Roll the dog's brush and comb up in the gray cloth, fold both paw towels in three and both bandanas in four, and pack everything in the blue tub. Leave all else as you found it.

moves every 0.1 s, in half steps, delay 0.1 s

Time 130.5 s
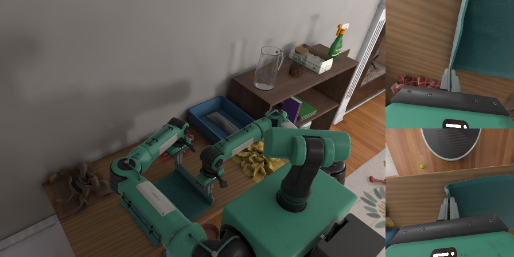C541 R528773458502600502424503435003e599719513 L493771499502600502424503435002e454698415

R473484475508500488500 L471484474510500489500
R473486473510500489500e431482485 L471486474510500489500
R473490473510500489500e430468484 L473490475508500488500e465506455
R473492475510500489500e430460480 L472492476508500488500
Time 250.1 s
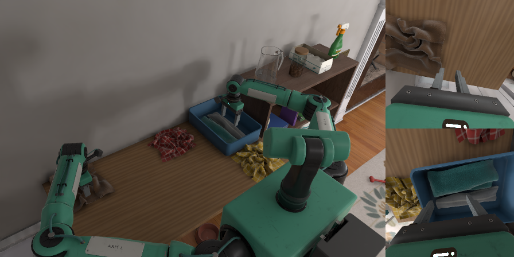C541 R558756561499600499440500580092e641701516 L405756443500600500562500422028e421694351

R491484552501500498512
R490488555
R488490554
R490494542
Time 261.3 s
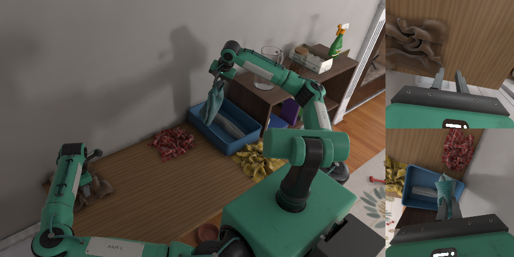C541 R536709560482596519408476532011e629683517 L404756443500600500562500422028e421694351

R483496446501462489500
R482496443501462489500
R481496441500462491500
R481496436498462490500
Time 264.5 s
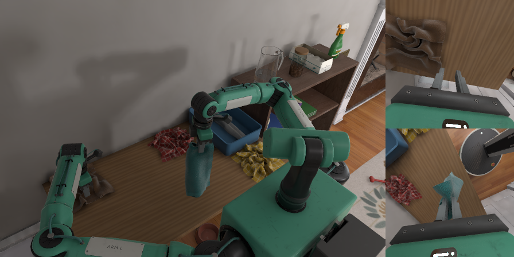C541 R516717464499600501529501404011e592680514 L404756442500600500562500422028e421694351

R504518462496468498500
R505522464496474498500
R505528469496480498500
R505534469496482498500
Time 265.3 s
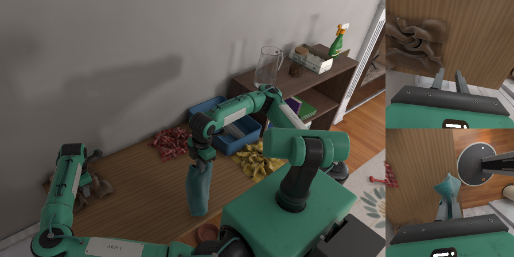C541 R517729450503600496560495420011e584687512 L404756442500600500562500422028e421694351

hold
hold
R503498499500498500500
hold
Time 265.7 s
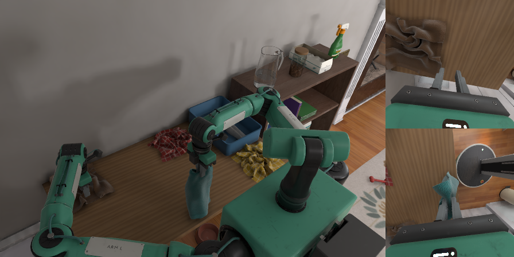C541 R517732449504600496562494422011e584689512 L404756442500600500562500422028e421694351

hold
hold
R504498502
hold
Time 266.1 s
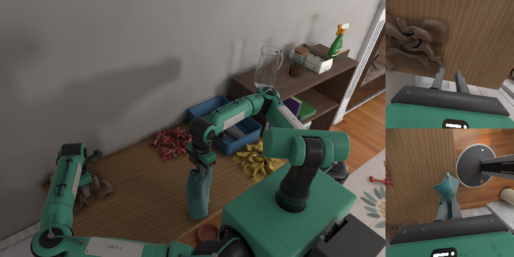C541 R517732449504600496562494422011e584689512 L404756442500600500562500422028e421694351

hold
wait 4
R504500500
hold
R502500501
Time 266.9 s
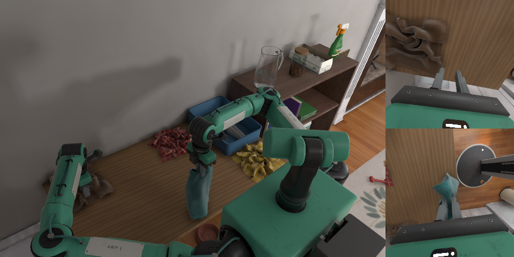C541 R517732449504600496562494422011e584689512 L404756442500600500562500422028e421694351

R501502503498498499500
R497508505
R495514511496498498500
R493516514496498498500
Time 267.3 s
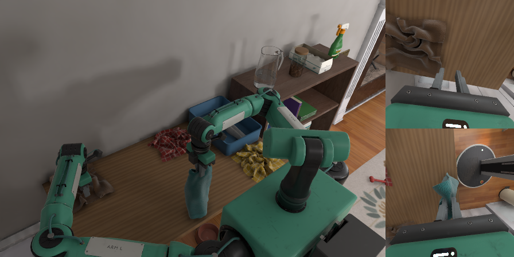C541 R517734450504600495562493422011e584690512 L404756442500600500562500422028e421694351

R492518516496500498500
R490522515496500498500
R490524515496498498500
R490524515496498498500
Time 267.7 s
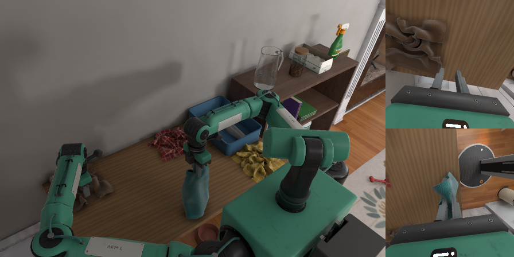C541 R514738453506600492562490422011e584694512 L404756442500600500562500422028e421694351

R489526517
R491528518496500498500
R491528518
R488528519496498498500
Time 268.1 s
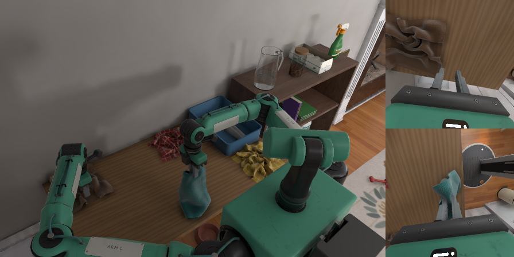C541 R511744457507599490562488422011e584698512 L404756442500600500562500422028e421694351

R486526518496498498500
R487524516e496512498
R489524517498500499500e496508498
R490526520
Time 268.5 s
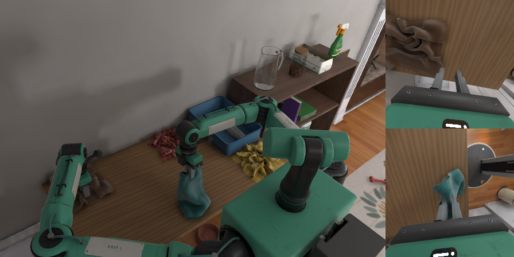C541 R508750461509599489562486423011e584701512 L404756442500600500562500422028e421694351

R487526520496500498500
R487524520
R487524520496498498500
R488524519
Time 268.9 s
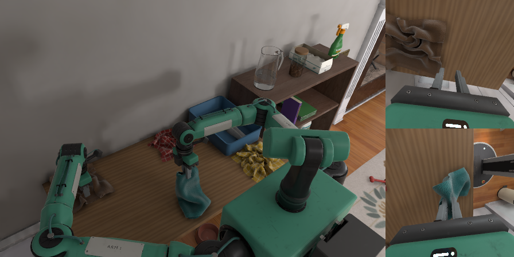C541 R505756465510599487561484423011e583704512 L404756442500600500562500422028e421694351

R486524518
R486524518499500497500
R488524519497500496500
R487522520
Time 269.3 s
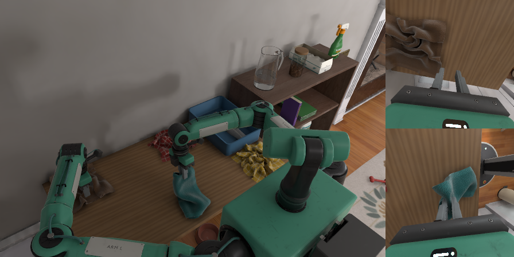C541 R501761469511598486561482423011e582706511 L404756442500600500562500422028e421694351

R487522520
R487522520498500499500
R488520519496500498500
R486520518
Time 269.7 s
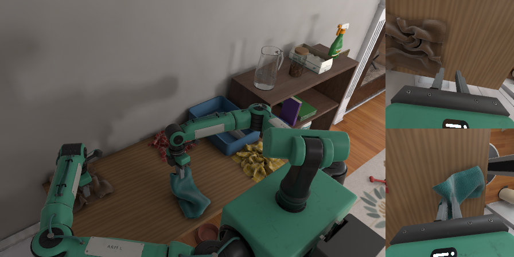C541 R498767474512598485561480423011e580709509 L404756442500600500562500422028e421694351

R486522518496498498500
R488522519
R488520519
R487520520498500499500
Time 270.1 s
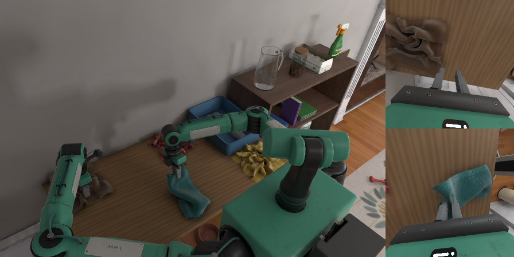C541 R495772478514598483561478424011e578712508 L404756442500600500562500422028e421694351

R488520519496500498500
R488520519
R488520519498500499500e482504491
R488518519498500499500
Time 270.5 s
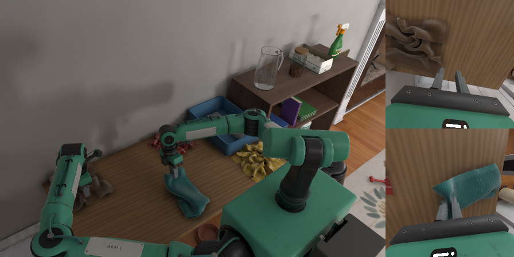C541 R492776482514597482561477424011e575714506 L404756442500600500562500422028e421694351

R488516519
R488516519496500498500
R488514519
R489512517
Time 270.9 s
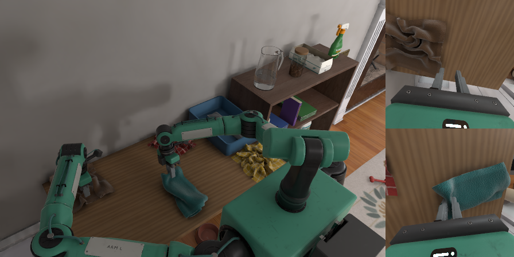C541 R488780486515597480560475424011e572715505 L404756442500600500562500422028e421694351

R489510517
R490510515498498499500
R490508515
R490506515
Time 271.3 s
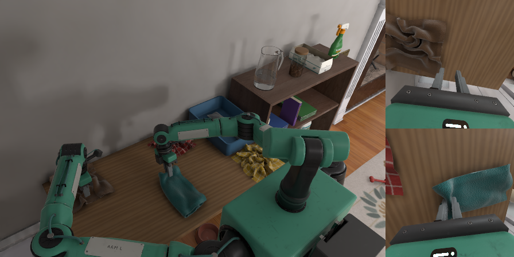C541 R485783490516597479561474425011e569716503 L404756442500600500562500422028e421694351

R491506518
R493504514
R495502509
R498500504500500500500
